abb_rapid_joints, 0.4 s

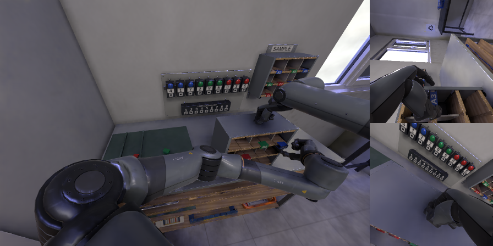R joints 101 32 -89 66 104 -57 15, 687 35 280, -14 -7 -99, 76 63 -16, 0, tips 36 64 99, 25 45 64, 6 40 65, -13 37 59. L joints 67 0 -69 56 -6 -75 39, 699 -109 203, 52 57 -64, -84 49 -24, 33, tips 17 -13 123, 27 -80 125, 6 -44 75, -13 -40 67. Torso joints 725. Base. Head 37 38. Camera 112 51 643, 63 47 -61, 60 -80 0
T_ROB_R: MoveAbsJ [100.5,31.9,-88.9,66.0,103.7,-56.5,14.6], vmax, fine, tool0;
T_ROB_R: g_MoveTo 0.0;
T_ROB_R: Set_thumb [36.4,64.4,99.0];
T_ROB_R: Set_index [25.0,45.1,64.2];
T_ROB_R: Set_middle [5.6,40.2,64.8];
T_ROB_R: Set_ring [-13.0,37.5,59.3];
T_ROB_L: MoveAbsJ [67.2,-0.1,-69.0,56.4,-6.4,-75.4,39.3], vmax, fine, tool0;
T_ROB_L: g_MoveTo 32.7;
T_ROB_L: Set_thumb [16.7,-12.8,123.1];
T_ROB_L: Set_index [26.6,-80.2,125.4];
T_ROB_L: Set_middle [5.6,-43.7,74.5];
T_ROB_L: Set_ring [-13.1,-40.5,66.7];
Set_torso [725.0];
Set_base [0.0,0.0,0.0];
Set_head [36.7,38.0];

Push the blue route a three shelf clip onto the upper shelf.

T_ROB_R: MoveAbsJ [99.2,29.4,-90.0,63.1,103.7,-57.8,13.1], vmax, fine, tool0;
T_ROB_R: Set_thumb [35.7,47.3,115.2];
T_ROB_R: Set_index [24.9,44.3,65.0];
T_ROB_R: Set_middle [5.6,39.9,64.9];
T_ROB_R: Set_ring [-13.4,37.5,59.8];
T_ROB_L: MoveAbsJ [67.1,0.1,-69.0,56.7,-6.4,-75.5,39.2], vmax, fine, tool0;
T_ROB_L: g_MoveTo 24.2;
T_ROB_L: Set_thumb [16.7,-17.8,124.1];
T_ROB_L: Set_index [25.4,-72.7,124.5];
T_ROB_L: Set_middle [5.6,-43.8,74.7];
T_ROB_L: Set_ring [-13.3,-40.5,66.2];
Set_torso [723.7];
